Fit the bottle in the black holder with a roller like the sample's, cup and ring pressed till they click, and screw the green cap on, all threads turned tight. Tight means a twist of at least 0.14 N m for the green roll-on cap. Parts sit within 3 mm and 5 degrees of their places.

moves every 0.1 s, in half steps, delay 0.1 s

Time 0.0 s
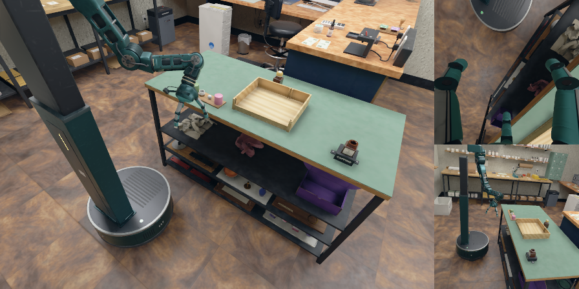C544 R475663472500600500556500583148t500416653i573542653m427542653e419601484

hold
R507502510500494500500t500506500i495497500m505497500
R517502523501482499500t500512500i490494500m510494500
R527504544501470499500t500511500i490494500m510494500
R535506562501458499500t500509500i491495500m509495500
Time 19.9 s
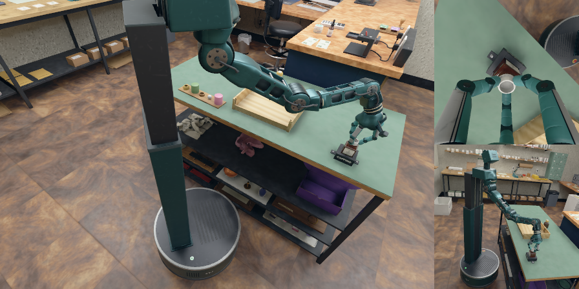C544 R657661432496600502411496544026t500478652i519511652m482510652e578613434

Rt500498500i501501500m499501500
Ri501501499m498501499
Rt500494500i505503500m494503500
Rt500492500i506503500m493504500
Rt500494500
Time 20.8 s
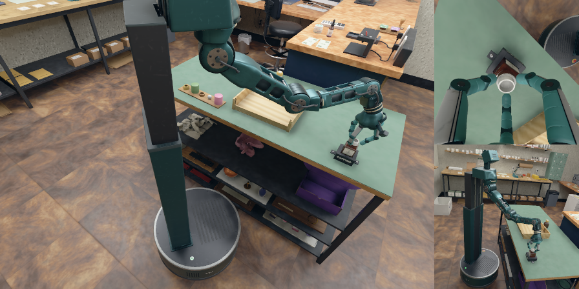C544 R657659433497600502411496544037t500472652i523513652m477513652e578612434

R449452535500488500500t500509497i490494496m511494496
R417470557500482500500t500501500i500500501m500500501
R395492572500478500500t500507498i491495497m509495497
R384508581500476500500t500497502i505503502m495503502
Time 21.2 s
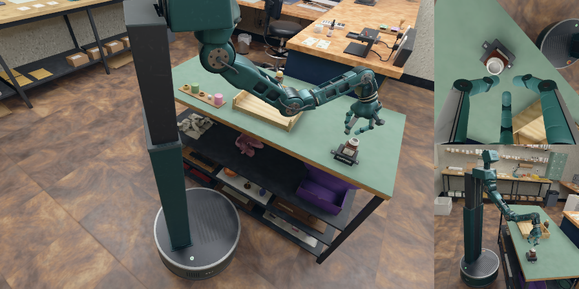C544 R644651441497600502407497535029t500475651i519511651m481511651e568625438

R383512583499474501500
R382514581500474503500
R382516581500474503500
R383516580501474501500t500499500
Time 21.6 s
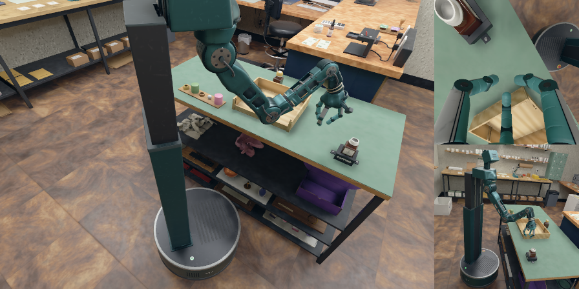C544 R619654458498600501402498517035t500474653i522513652m478513652e552638445

R383514583500476500500
R383514583500476500500
R382514581500474503500
R382514581500474503500
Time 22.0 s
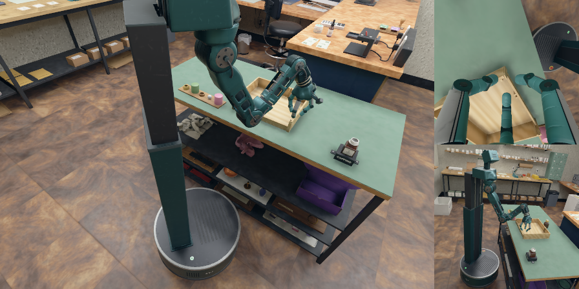C544 R594657476499600501400499499036t500473652i523513652m477513652e536646450

R383514583501474501500
R383514583501474501500
R384514581500476500500
R384514581500476500500
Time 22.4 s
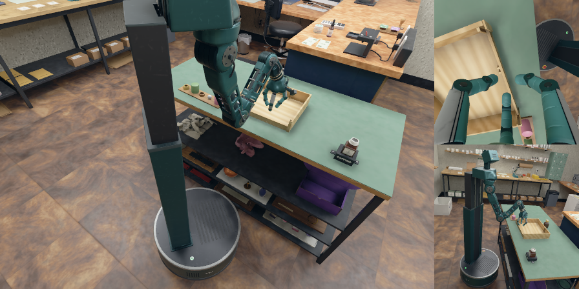C544 R569659493499600500402499480036t500473652i523513652m477513652e523649453

R383514580500474500500
R383514580501474501500
R384514581501476501500
R384512581501476501500
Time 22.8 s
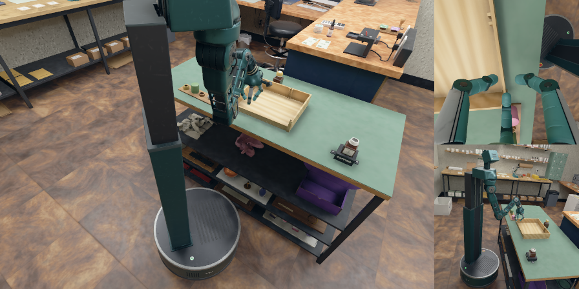C544 R544662510499600500407499462036t500473652i523513652m477513652e512649458

R384512581500474500500
R384512581500474500500
R386512583501476501500
R393512575501476501500
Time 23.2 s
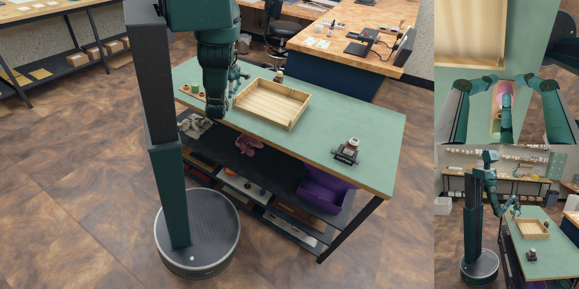C544 R519665527500600499416500446036t500473652i523513652m477513652e503646466

R404510569501478501500
R426508554501484501500
R451506536501490501500
R475502518501494501500
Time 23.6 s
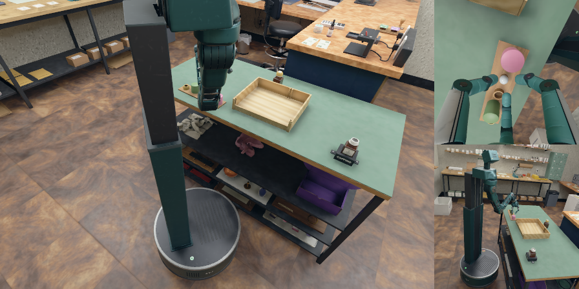C544 R500667540501600499424500434036t500473652i523513652m477513652e496642473

R492500506
hold
hold
R503512500
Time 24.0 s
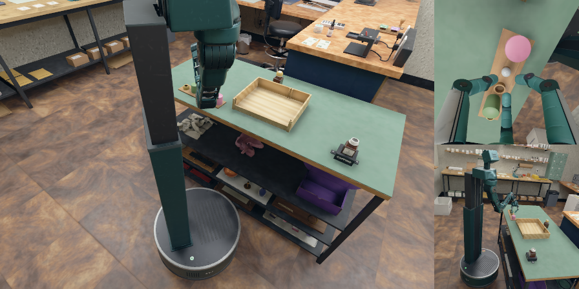C544 R498667542500600500426500433036t500473652i523513652m477513652e496641473

R503528500
R503544500
R503554500t500503500i499499500m502499500
R503550500t500505500i497498500m504498500
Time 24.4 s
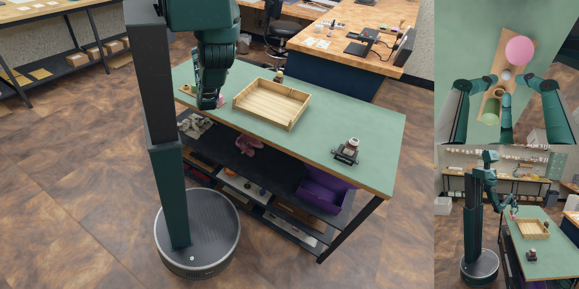C544 R499674542500600500426500433036t500473652i523513652m477513652e497643470

R501536499t500505500
R500518500t500505500i497498500m504498500
Rt500505500i497498500m504498500
Rt500505500i497498500m504498500
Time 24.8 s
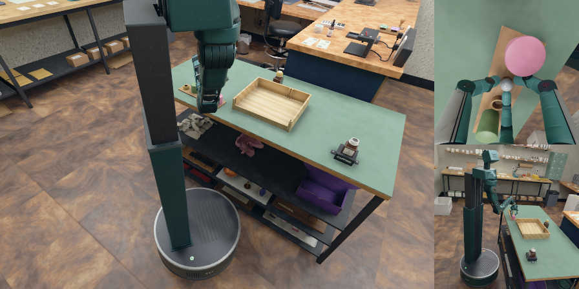C544 R499681542500600500426500433026t500480652i520511652m481511652e497644469

Rt500505500i497498500m504498500
R500496500t500500499i497498501m499500500
R501484499t500499499i496498500
R501464499t500502499i499500500m502499499
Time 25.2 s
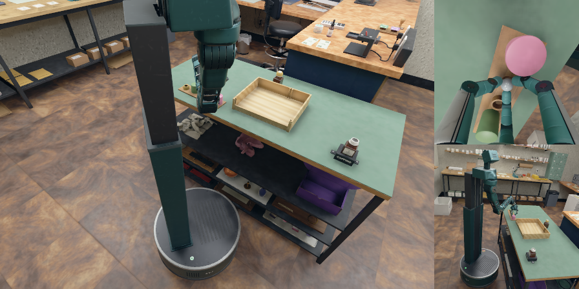C544 R499679542500600500426500433022t500481652i517510653m482510653e497644469

R507436495500502500500t500507498i495497497m508495497
R518416487500504500500t500510497i491495495m513493495
R551420465500512500500t500510496i490494494m512493494
R584440441500518500500t500510496i489494494m513493494
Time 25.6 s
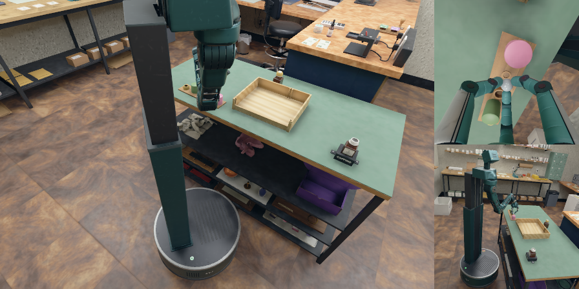C544 R502666540500600500424500435019t500484652i516509652m484509653e498642472

R605466428500522500500t500511495i488493493m514492492
R613486422497524500500m515492492
R614494420497524500500
R611494420499524499500
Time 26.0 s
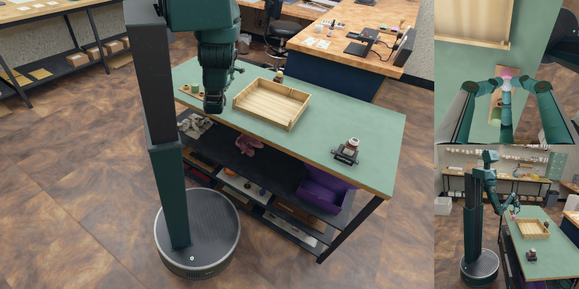C544 R527659522499600500413500450018t500484652i515509652m484509652e508646465

R611496420499524499500
R614496420499526499500
R614494420499526499500
R613494422499524499500
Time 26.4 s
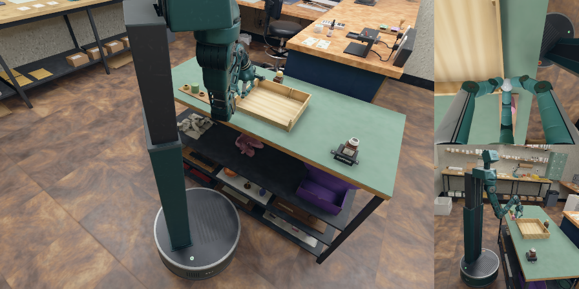C544 R548658507499600501406500465018t500484652i515509652m484509652e517648458

R613494422499524499500
R613494422499524499500
R614494423499524499500
R613494422499524499500i488494494m515493492
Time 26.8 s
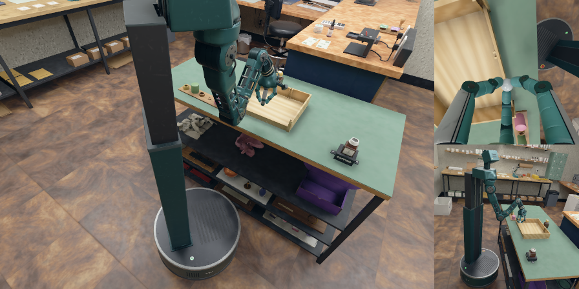C544 R572657491499600500402499482018t500484652i515509652m484509652e528647453

R611494423500524497500m515493492
R611494423501524499500t500511494m515493492
R611494423499524499500m515493492
R613494422499526499500m515493492
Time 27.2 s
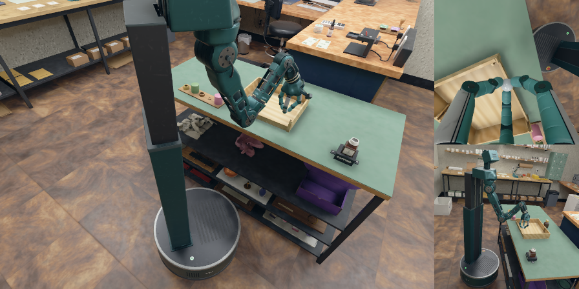C544 R596655474499600501400499500018t500484652i515509652m484509652e541644449

R611494423500526497500t500511495m515493492
R611494423500524497500m516493492
R613492425499524499500m516493492
R613492425499524499500i489494494m516493492
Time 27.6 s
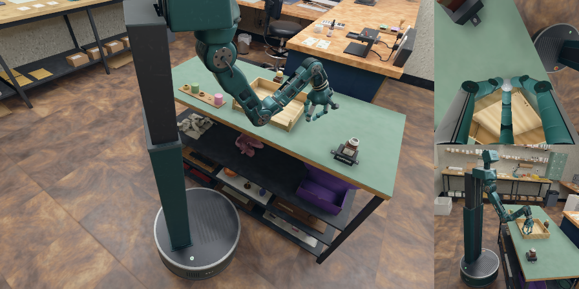C544 R623654455499600500402499521018t500484652i515509652m484509652e556636443

R613494425500524497500m516494493
R610494425500524497500m516494493
R602494431500522497500m516494492
R588494443500518497500m516494492
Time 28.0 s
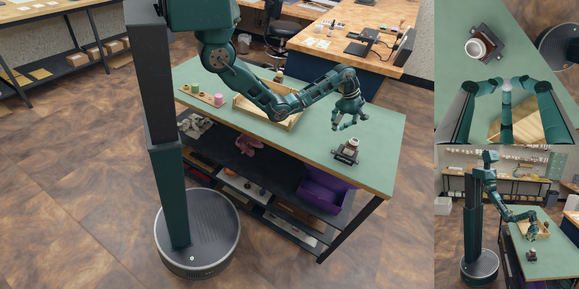C544 R644653440499600500407499536018t500484652i515509652m484509653e571622437

R563496461500514497500i489494495m516494492
R541496476500510497500m516494492
R519498491m516494492
R507498498m516494492
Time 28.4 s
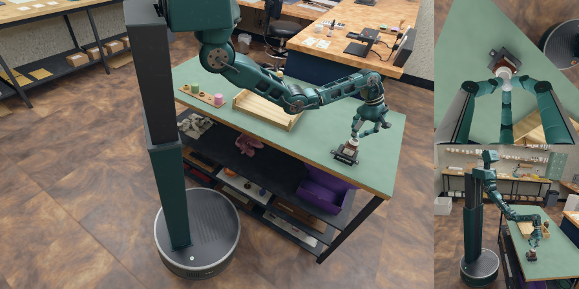C544 R656652432499600501410499544018t500484652i515509652m484509653e578613434

R500500503499500499500m516494492
Rm516494492
Rm516494492
Rm516494492
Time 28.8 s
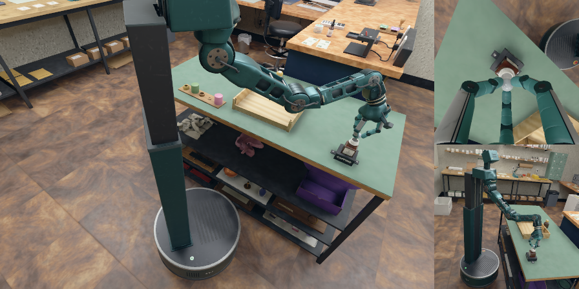C544 R657652432500600500410500544018t500484652i515509652m484509653e578613434

R500500500m517495492
R500502500m517495492
R501508501m517495492
R501516501m517495492
R501518501m517495492
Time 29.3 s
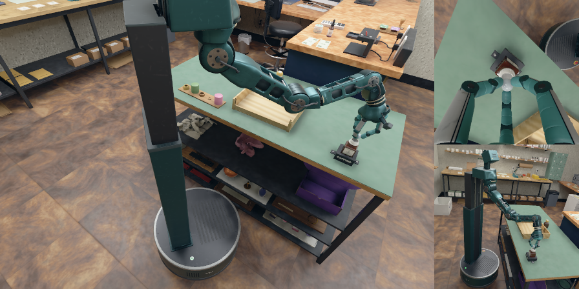C544 R657654432500600500410500544018t500484652i515509652m484509653e577613434

R500518500m517495492
R500516500i488494494m517495492
R500512500t500506497i494497497m509497496
R500506500t500501500i499500500m501500500
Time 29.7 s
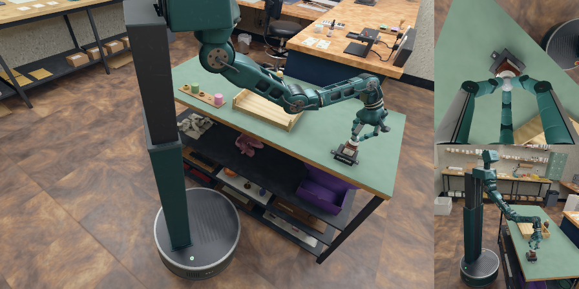C544 R657657432500600500410500544018t500484652i515509652m484509653e577614434

R500504500t500499500i501500500m499500500
Rt500498500i501501500m499501500
Rt500498500i502501500m498501500
Rt500498500i502501500
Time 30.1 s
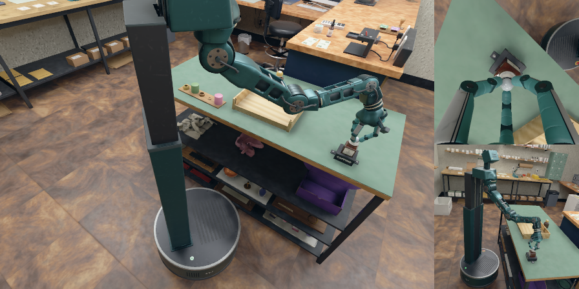C544 R657658432500600500410500544023t500481652i517510652m482510653e577614434

Rt500494500i505503500m496502500
Rt500494500i504502500m497502499
hold
hold
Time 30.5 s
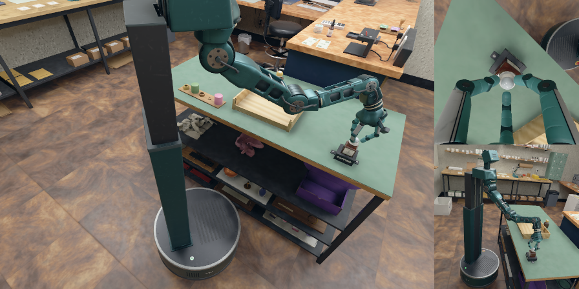C544 R657658432500600500410500544032t500475652i521512652m479512652e577614434

R497482500t500497500i503502500m497502500
R492466506500498500500t500491500i508504500m492504500
R464466527500492500500t500491500i508505500m492505500
R430478550500486500500
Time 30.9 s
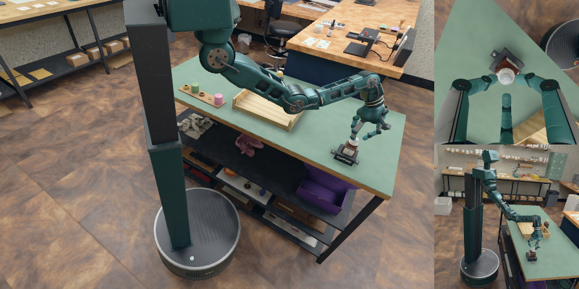C544 R654653434500600500409500542046t500468653i527516652m473516652e575616435

R402492568500480500500
R390504578500478503500t500499500
R384510581500476503500
R384510581500476503500
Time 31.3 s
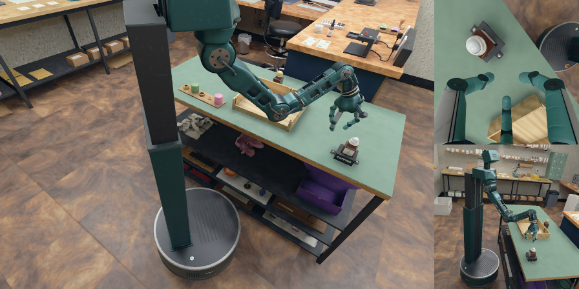C544 R632652450501600500404501528053t500465653i530517652m470517652e561632442

R384512581500476503500
R384512581500476503500
R383512583500476503500
R383510583500476503500
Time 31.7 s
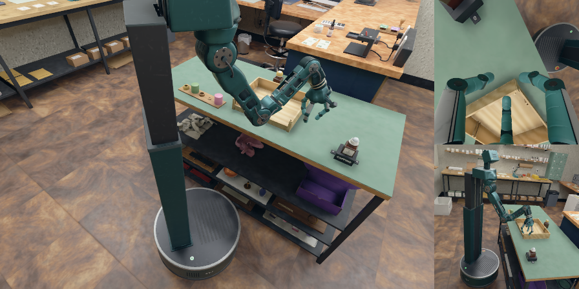C544 R607654467501600500401501510053t500465653i530517652m470517652e546642448

R384510581500476500500
R384510581500476500500
R384512581500478503500
R386512583500478503500
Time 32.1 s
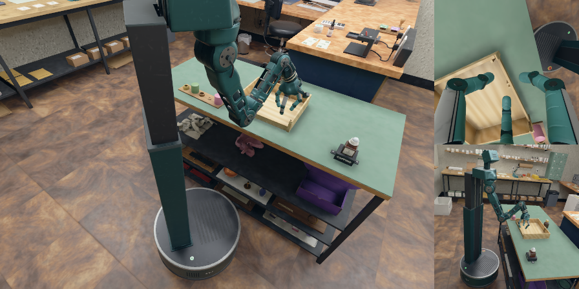C544 R583657484501600500400501493053t500465653i530517652m470517652e531647452

R386510583500476503500
R384510581500476503500
R384510581501476501500
R386510580501476501500
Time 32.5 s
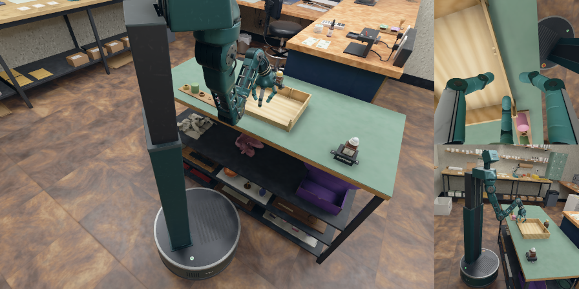C544 R558659502501600500403501476053t500465653i530517652m470517652e519648457

R386510580501476501500
R387510581501478501500
R387510581500478503500
R387510581500476503500
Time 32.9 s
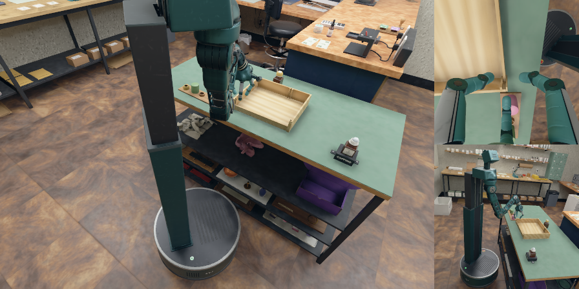C544 R530661521500600499409500458053t500465653i530517652m470517652e510647463

R386510583501476501500
R386510580501476501500
R386508580501478501500
R387508581501478501500
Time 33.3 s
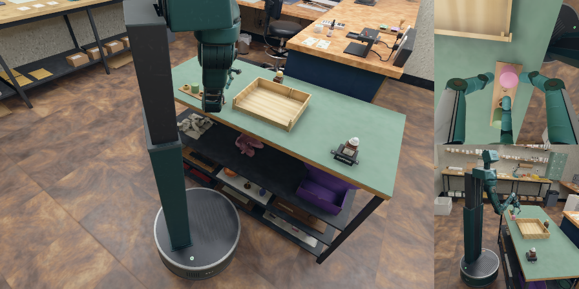C544 R506663538501600499418500443053t500465653i530517652m470517652e499642472

R387510581501476501500
R387510581501476501500
R387510584501476501500
R389508582501478501500
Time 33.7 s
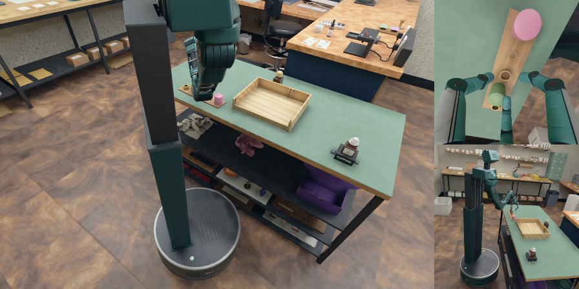C544 R484665553501600499428500431053t500465653i530517652m470517652e488633483

R400508574503480503500
R412506563503482503500
R437504548501486501500
R459502533501490501500
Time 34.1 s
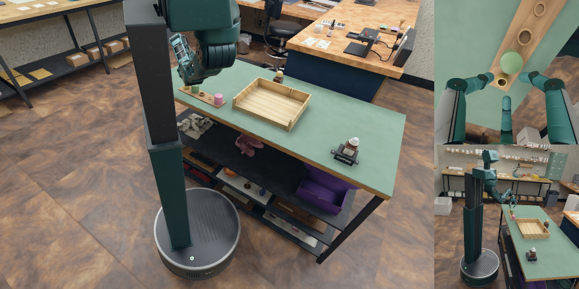C544 R465667566501600499438500422053t500465653i530517652m470517652e478619492

R482502516
hold
hold
hold
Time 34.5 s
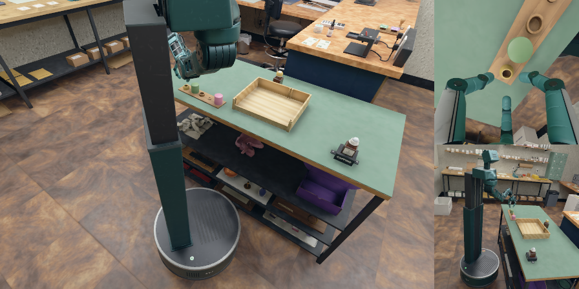C544 R463667568500600500439500420053t500465653i530517652m470517652e477617494

R501508501
R501520501
R501534499
R501544499
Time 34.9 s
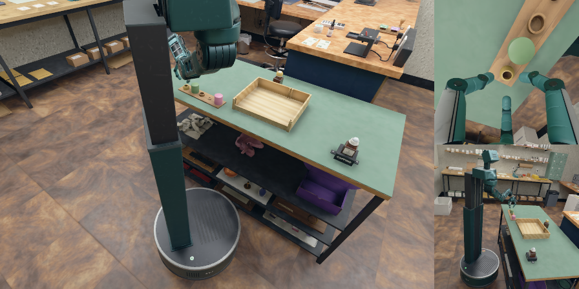C544 R463671569500600500439500420053t500465653i530517652m470517652e477617494

R499548499
R500546500t500503500i498499500m502499500
R500538500t500505500i496498500m504498500
R500526500t500505500
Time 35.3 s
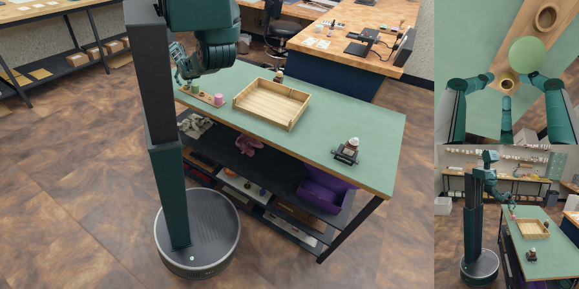C544 R463681568500600499439500420049t500468653i528516652m471517652e477617494

R500512500t500505500i496498500m504498500
Rt500505500i496498500m504498500
Rt500505500i496498500m504498500
Rt500505500i496498500m504498500
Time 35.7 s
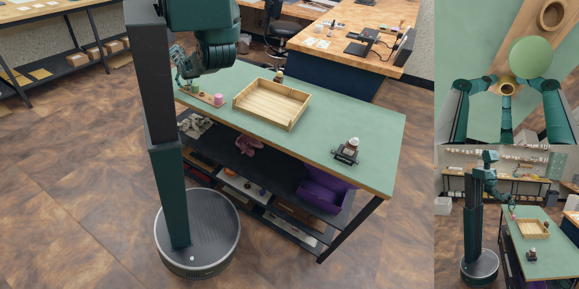C544 R463682568500600500439500420038t500474653i524514652m476514652e477617494

Rt500505500i496498500m504498500
R500498500t500507498i492495497m508495497
R500484500t500518491i477487487m523487487
R501462499t500528483i465480475m535480475
R508434494500502500500t500530482i463479473m537479473
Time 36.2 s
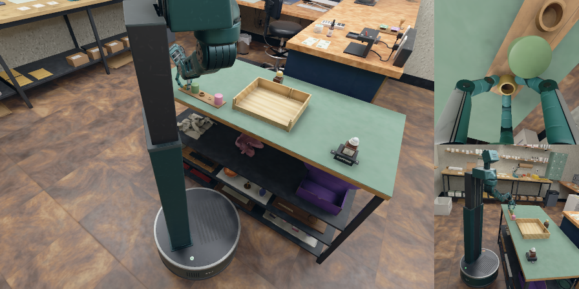C544 R463680569500600500439500420032t500478652i522513652m478513652e477617493

R519416485500504500500t500528483
R548422465500510500500
R580442443500516500500t500527484
R603466429500520500500
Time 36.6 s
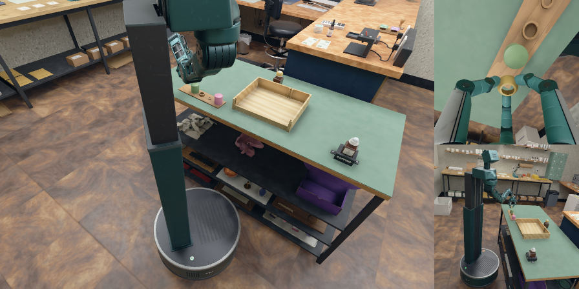C544 R470664563500600501435500424031t500479651i522513652m478513651e482626489

R613484422499522499500
R616494419497524500500
R616496419497524500500
R614496420499524499500
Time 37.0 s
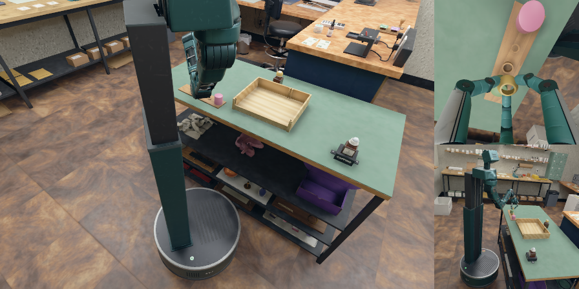C544 R493660547499600501424500435031t500479651i522513652m478513651e494638478

R614496420497524497500
R616494422496524499500
R616494422497524500500
R614496420499524499500
